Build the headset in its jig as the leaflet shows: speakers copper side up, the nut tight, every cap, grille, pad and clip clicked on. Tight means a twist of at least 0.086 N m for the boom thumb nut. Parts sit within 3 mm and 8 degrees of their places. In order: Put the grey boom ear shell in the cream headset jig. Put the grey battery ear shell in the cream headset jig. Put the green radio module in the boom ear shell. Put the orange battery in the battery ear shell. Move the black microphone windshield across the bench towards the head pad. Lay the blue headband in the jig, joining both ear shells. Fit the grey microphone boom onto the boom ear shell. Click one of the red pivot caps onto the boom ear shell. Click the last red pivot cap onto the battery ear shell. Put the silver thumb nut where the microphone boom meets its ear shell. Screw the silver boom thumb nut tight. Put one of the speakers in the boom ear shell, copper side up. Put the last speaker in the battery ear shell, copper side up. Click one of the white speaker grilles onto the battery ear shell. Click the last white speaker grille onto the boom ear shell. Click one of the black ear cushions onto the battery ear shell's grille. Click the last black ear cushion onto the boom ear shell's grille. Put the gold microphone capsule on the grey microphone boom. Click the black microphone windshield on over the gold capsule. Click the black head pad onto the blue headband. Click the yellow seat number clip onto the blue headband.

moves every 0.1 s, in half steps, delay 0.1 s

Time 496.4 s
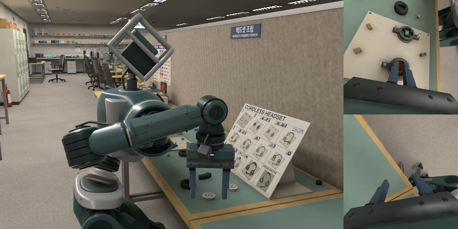C512 R523589431500600500400499503066e451554420 L486622675514576437406489467013e418560669

hold
L502502498
hold
L504502499
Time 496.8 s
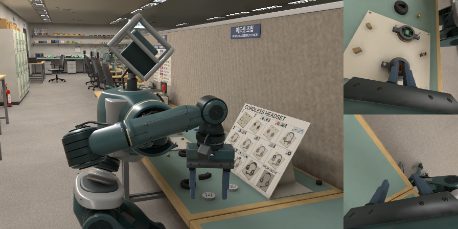C512 R523589431500600500400500503066e451554420 L486622675514576437406490467013e418560669

L504500499
L504500499
L502502498497500493500
L500502500496500487500
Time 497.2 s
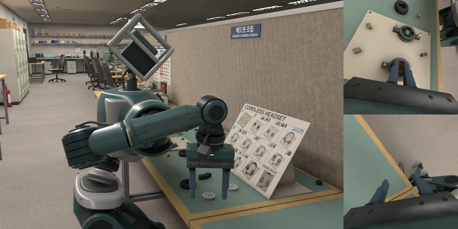C512 R523589431500600500400500503066e451554420 L486623675513576437406489467013e419560670

L500502502495500483500
L498502502493500482500
L498502502494500489500
hold
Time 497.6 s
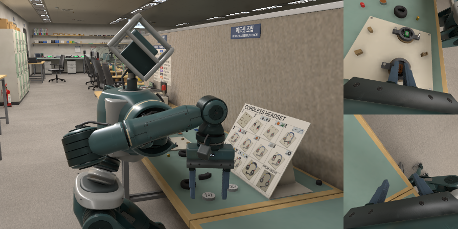C512 R523589431500600500400500503066e451554420 L486623675522572434405498467013e417560669

hold
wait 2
L500500500500500500510
L500500500500500500505
hold
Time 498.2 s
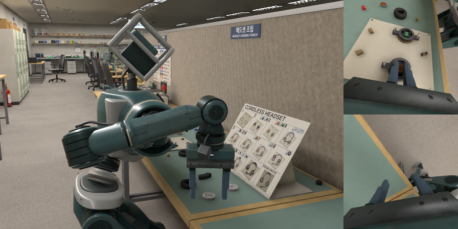C512 R523589431500600500400500503066e451554420 L486623675523571433405500467013e417560669

hold
hold
hold
R523506517502502498473 L500476500
R548514536506504499500 L500452500
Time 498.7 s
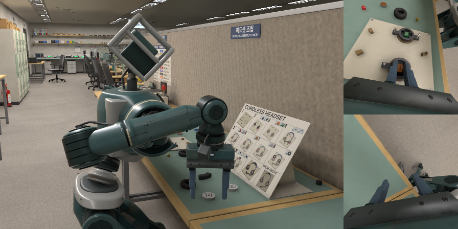C512 R523589431500600500400500503066e451554420 L486623675523571433405500467018e417560669

R571522552515506499500 L500438500
R584526561521508498500 L500436500
R591526568523510498500e595510473 L500440500
R594526571523512496500e596514480 L500450498
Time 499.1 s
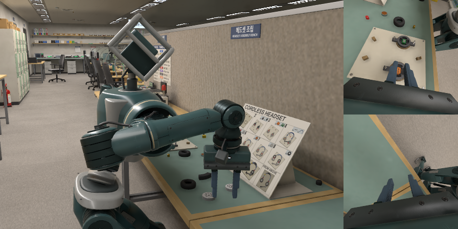C512 R537593441501600510400500507039e465553415 L486611675523571433406500467018e414558667

R593526569523512494500e590512489 L500472500
R595526569523512494500e591512495 L500490500
R595526569523512494500e584516498
R595524569523512494500 L500500500
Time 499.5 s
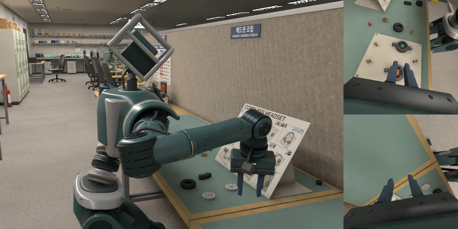C512 R557599456504596526401500516039e485556412 L486604675523571433406500467018e413559667

R593524567523510494500
R595526567524510492500
R595524567524512492500
R595522567522512492500
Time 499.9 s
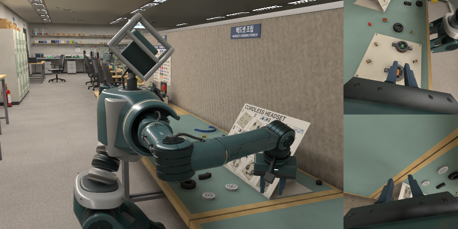C512 R577605471509590542403499523039e504559414 L486604675523571433406500467018e413558667

R596524565522512490500
R596524565522512490500
R596524563522512490500
R598522563522512490500
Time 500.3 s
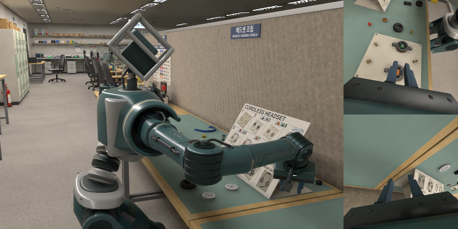C512 R597610486518581556405499532039e520563420 L486604675523571433406500467018e414558667

R600524562522512490500
R601522560521512488500
R599522560521512488500e559532554
R596520561518512489500e561530563
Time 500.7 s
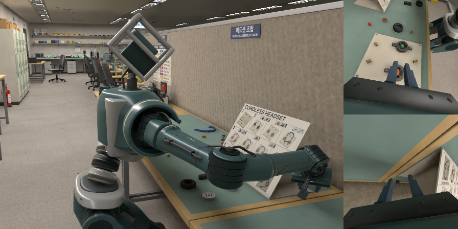C512 R617615500528570566408499539039e535570430 L486604675523571433406500467018e414558667

R588516572512508492500e561524573
R576514584505504495500
R555506594
R540500599
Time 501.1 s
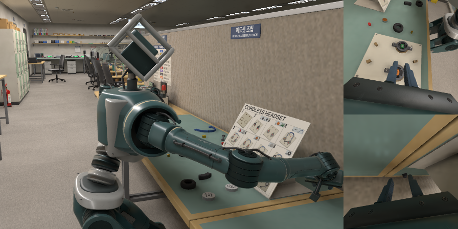C512 R635619516534562571410499544039e548576446 L486604675523571433405500467018e413558667

R525496582
R513494558
R507496528
hold
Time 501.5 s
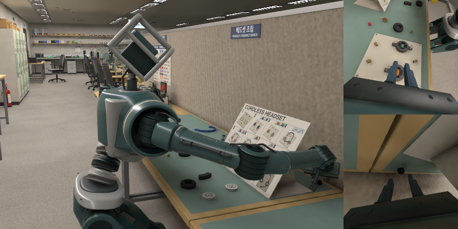C512 R641619534535562571410500544039e556577460 L486604675523571433406500467018e413558667

hold
hold
R500500500
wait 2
R502510509
R507518518
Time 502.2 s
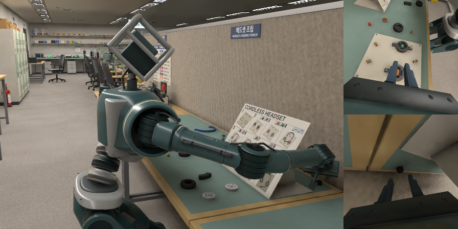C512 R641618535535562571410500544039e556576460 L486604675523571433406500467018e413558667

R508520522 L500500500
R508520520
R506520513
R503520507
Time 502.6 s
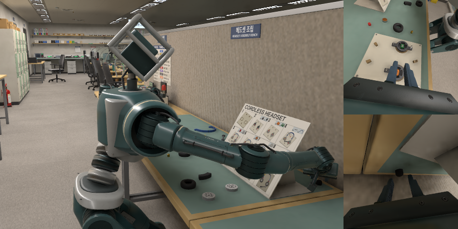C512 R643622539535562571410500544039e557579465 L486604675523571433405500467018e413558667

R502514502
R502510502
hold
hold
